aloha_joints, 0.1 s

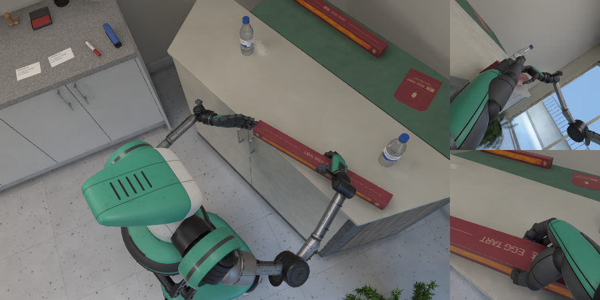R joints 43 35 -26 78 73 -62 7, 602 -179 43, -9 53 -84, 97 24 5, 50, tips 16 16 124, 21 81 125, 4 81 125, -12 80 121, -27 79 109. L joints 10 23 0 80 125 -80 -3, 433 161 65, -38 -91 17, -93 37 -10, 30, tips 55 -104 74, 27 -143 96, 4 -154 102, -17 -145 98, -40 -123 85. Torso joints 315. Base. Camera 21 -415 1413, 22 37 -90, 74 -67 -9
[0.172, 0.409, 0.005, 1.398, 2.188, -1.392, -0.053, 0.31, 0.055, -0.104, 0.074, 0.027, -0.143, 0.096, 0.004, -0.154, 0.102, -0.017, -0.145, 0.098, -0.040, -0.123, 0.085, 0.750, 0.614, -0.461, 1.362, 1.279, -1.088, 0.117, 0.52, 0.016, 0.016, 0.124, 0.021, 0.081, 0.125, 0.004, 0.081, 0.125, -0.012, 0.080, 0.121, -0.027, 0.079, 0.109, 0.315, 0.000, 0.000, 0.000]

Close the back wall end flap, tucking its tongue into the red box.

[0.175, 0.436, 0.006, 1.404, 2.176, -1.401, -0.042, 0.31, 0.055, -0.104, 0.075, 0.026, -0.144, 0.097, 0.004, -0.154, 0.102, -0.018, -0.144, 0.099, -0.040, -0.122, 0.085, 0.745, 0.610, -0.466, 1.354, 1.275, -1.084, 0.112, 0.36, 0.012, 0.032, 0.122, 0.021, 0.071, 0.124, 0.004, 0.076, 0.124, -0.011, 0.079, 0.121, -0.027, 0.078, 0.109, 0.314, 0.000, 0.000, 0.000]
